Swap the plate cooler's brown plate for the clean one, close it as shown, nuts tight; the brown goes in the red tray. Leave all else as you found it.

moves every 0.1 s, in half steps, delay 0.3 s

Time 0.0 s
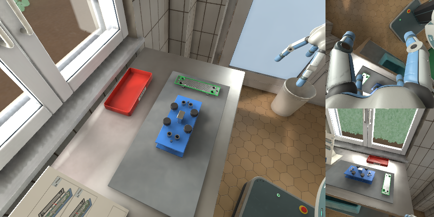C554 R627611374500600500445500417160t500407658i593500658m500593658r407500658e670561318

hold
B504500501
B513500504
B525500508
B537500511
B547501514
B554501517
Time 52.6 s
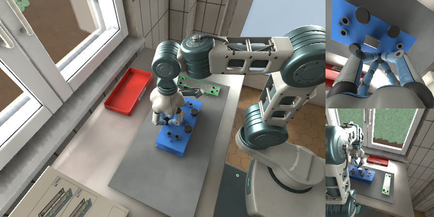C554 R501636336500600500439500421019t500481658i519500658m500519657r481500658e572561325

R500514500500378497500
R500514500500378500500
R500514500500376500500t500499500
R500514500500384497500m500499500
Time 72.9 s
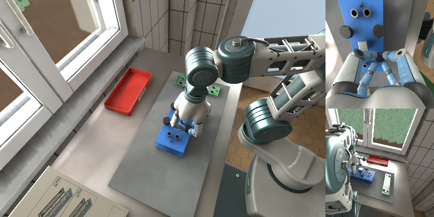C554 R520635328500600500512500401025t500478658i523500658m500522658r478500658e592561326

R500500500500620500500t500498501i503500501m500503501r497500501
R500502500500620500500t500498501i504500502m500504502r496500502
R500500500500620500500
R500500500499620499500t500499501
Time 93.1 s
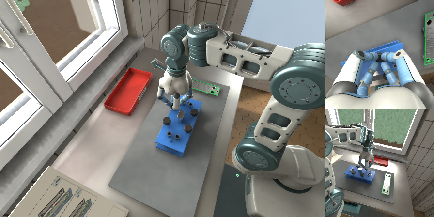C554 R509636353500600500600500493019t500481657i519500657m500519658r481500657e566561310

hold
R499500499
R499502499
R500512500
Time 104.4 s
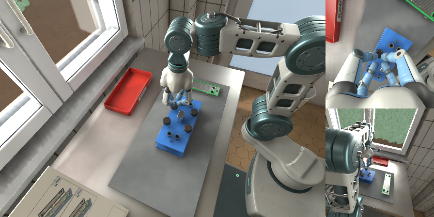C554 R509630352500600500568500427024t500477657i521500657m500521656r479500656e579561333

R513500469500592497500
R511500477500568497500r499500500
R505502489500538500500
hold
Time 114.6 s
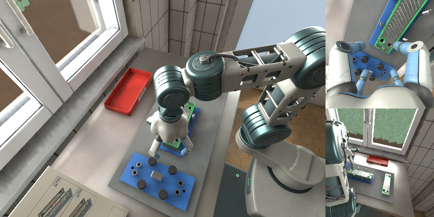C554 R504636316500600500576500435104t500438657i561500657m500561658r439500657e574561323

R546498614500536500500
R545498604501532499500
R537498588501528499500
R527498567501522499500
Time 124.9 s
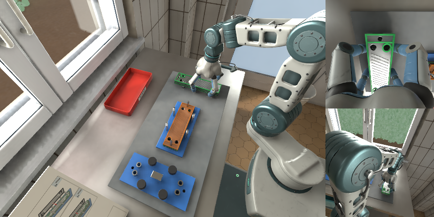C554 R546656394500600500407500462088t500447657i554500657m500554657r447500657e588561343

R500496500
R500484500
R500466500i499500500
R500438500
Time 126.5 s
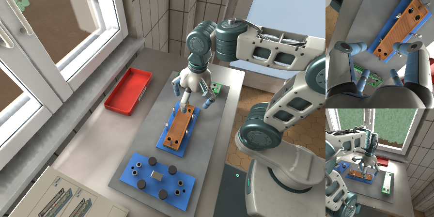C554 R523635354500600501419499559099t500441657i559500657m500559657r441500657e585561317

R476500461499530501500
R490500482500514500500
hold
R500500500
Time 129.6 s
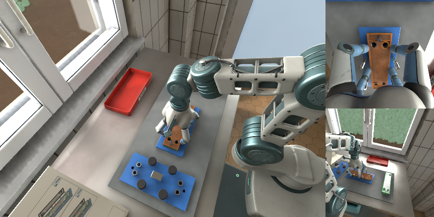C554 R511651333500600500463500593080t500450657i549500657m500549657r450500657e574560309

R500472500
R500466500t500506499
R500452500
R500440500
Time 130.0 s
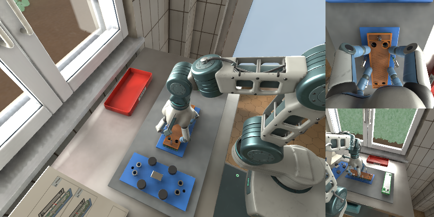C554 R511649333500600500463500593073t500454657i545500657m500545657r454500657e575560309

R500448500
R500464500
R500480500
hold
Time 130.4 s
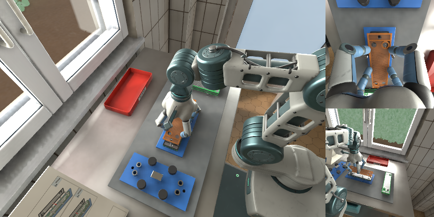C554 R511637333500600500463499593072t500454657i545500657m500545657r454500657e578561308

hold
hold
hold
R490500510
R478502523
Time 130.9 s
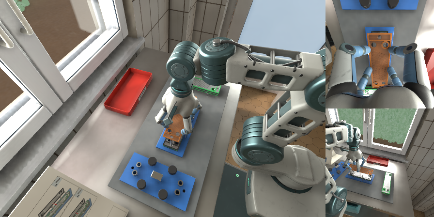C554 R511635333500600500463500593072t500454657i545500657m500545657r454500657e578561308

R458504541500498500500
R443504556
R431506567500498500500
R425508572
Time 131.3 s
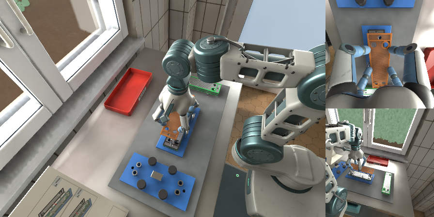C554 R508635336500600500463500593072t500454657i545500657m500545657r454500657e575560309

R424508574501498501500
R424506577
R424506577501498501500
R424508574
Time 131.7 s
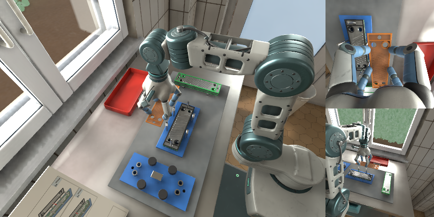C554 R493636351501600500461501592072t500454657i545500657m500545657r454500657e560562319

R428508570500498503500
R435504562
R453502549
R470502529501498501500
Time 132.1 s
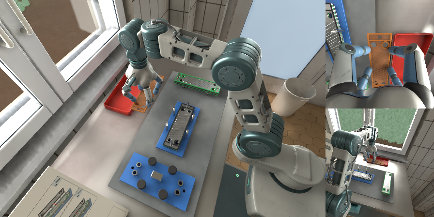C554 R477638367501600500460501592072t500454657i545500657m500545657r454500657e542572332

R483500512
hold
hold
hold
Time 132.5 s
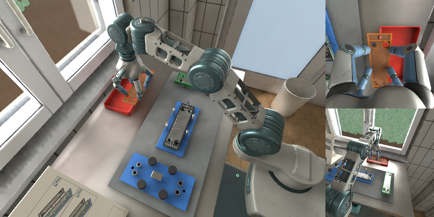C554 R468639375501600500459500591072t500454657i545500657m500545657r454500657e531585342

R500498500
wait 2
R492504503501500501500
R480512509502500504500
R462526516503502511500e476532508
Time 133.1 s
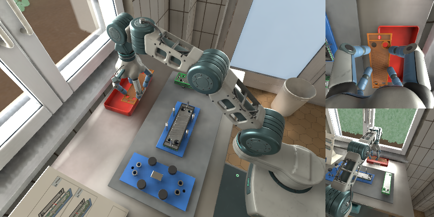C554 R468639376500600500459500591072t500454657i545500657m500545657r454500657e530587342

R451536522505502515500e472552509
R452546521505500515500e471568513
R465552519506500511500
R478544509
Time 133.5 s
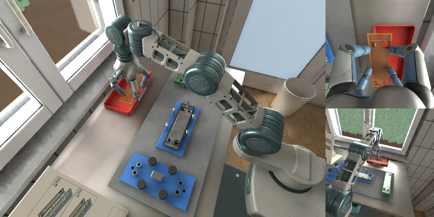C554 R463642378497600501459497591072t500454657i545500657m500545657r454500657e527591343

R486530503
R494522503
R499520504500500500500
R499518501
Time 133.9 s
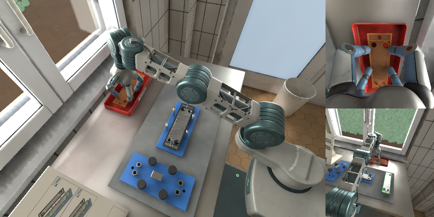C554 R455652382489599504460492591072t500454657i545500657m500545657r454500657e522604346

R499516499499500499500
hold
hold
R500502500
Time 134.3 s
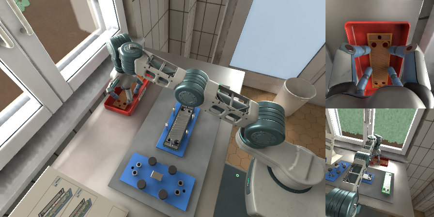C554 R454656382489599504460492591072t500454657i545500657m500545657r454500657e521609347

R500502500500500500500
hold
hold
Rt500505499m500491498
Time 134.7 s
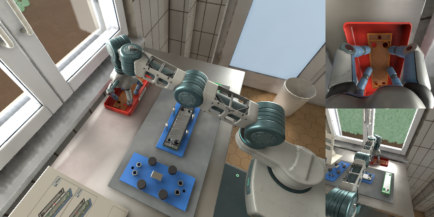C554 R454657382489599504460492591072t500454657i545500657m500545657r454500657e521609346

R500500500t500502500i495500499m500495499r505500499
R501488499t500497501i503500500m500502500r498500500
R506468497t500493501i508500500m500508500r493500500
R515436493500500503500t500493500i509500500m500509500r492500500
R528412491500504503500i506500500m500506500r494500500
R543408505499520501500t500490500i511500500m500511500r489500500
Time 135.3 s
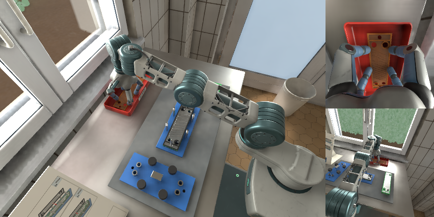C554 R454657382490599504460492591073t500453657i545500657m500545657r454500657e521608346

R556420523496540499500
R580454535491558489500
R604486539487572479500e548456516
R618498538490576485500e557448499
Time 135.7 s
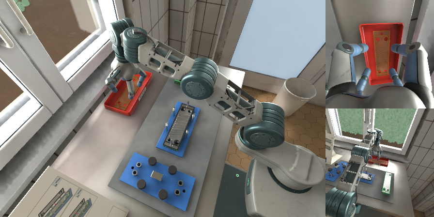C554 R460640381488599504466492594091t500444657i555500657m500555657r445500657e527594344

R622498534496578493500e579430484
R629498530499578499500e590430481
R637502534499580499500e589442482
R634502534499582499500
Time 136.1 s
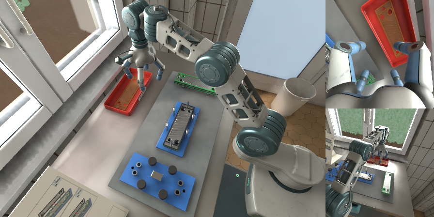C554 R481634389499600501514500599104t500438658i561500657m500561657r439500657e538581345

R631500531499580499500
R619502528499572499500
R602508526499562499500
R561520517500538497500
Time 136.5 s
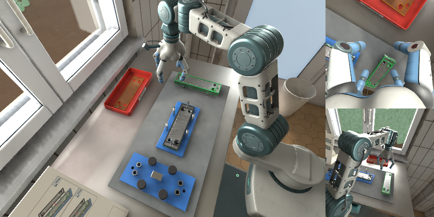C554 R509634395499600500567500574104t500438658i561500657m500562657r439500657e556568340

R524528507500514497500
R501522501
hold
hold
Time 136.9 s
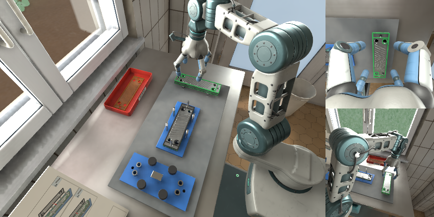C554 R530636400499600500592501538104t500438658i561500657m500562657r439500657e565565338

R500500500
hold
hold
R499514499
R499530499
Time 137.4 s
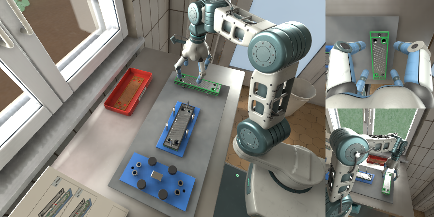C554 R531639401500600500593500537104t500438658i561500657m500562657r439500657e565565338

R499550499
R500562500
R501556499
R501540499
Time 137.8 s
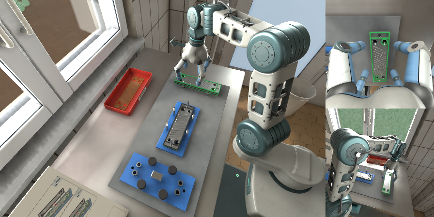C554 R530644400500600500593500537104t500438658i561500657m500562657r439500657e564565338

R500530500
R500524500
R500514500
R500504500
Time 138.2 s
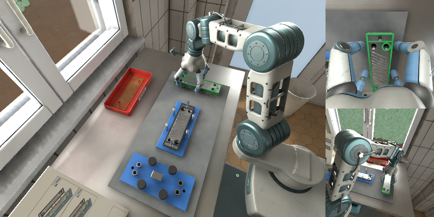C554 R530655400500600500593500537104t500438658i561500657m500562657r439500657e563566341

hold
Rt500505500i495500500m500495500r505500500
hold
Rt500505500i495500500m500495500r505500500
Rt500505500i495500500m500495500r505500500
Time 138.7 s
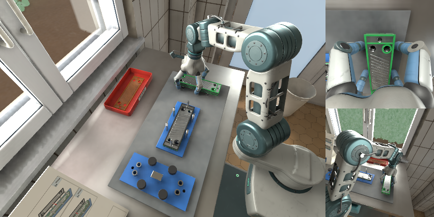C554 R530657400500600500593500537104t500438658i561500657m500561657r439500657e562567341

Rt500505500i495500500m500495500r505500500
Rt500501500i495500500m500495500r505500500
Ri499500500m500499500r501500500
Rt500510498i486500498m500486498r514500498
Rt500520496i471500494m500472494r528500494
Rt500527493i460500488m500461488r539500488
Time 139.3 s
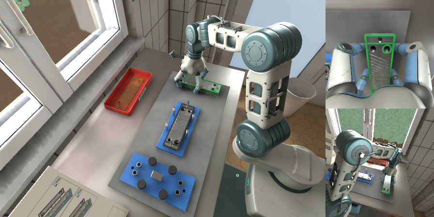C554 R530657400500600500593500537090t500445658i555500657m500554658r446500657e562567341

Ri462500488
R504490498
R504480498t500523494
R504472498
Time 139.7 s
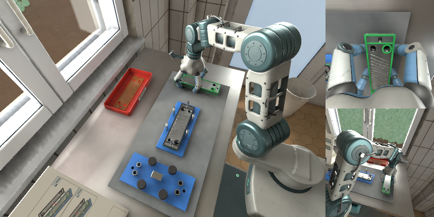C554 R530657401500600500593500538083t500449657i551500657m500551657r449500657e562567341

R503468500
R500462500
R500456500
R500446500
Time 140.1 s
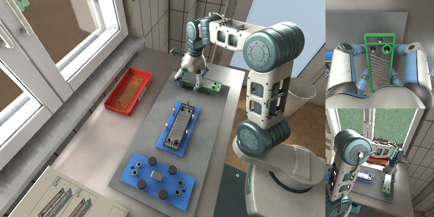C554 R530653400500600500593500537083t500449656i551500657m500551657r449500657e563566340

R500442500
R500450500
R501464499
R501480499
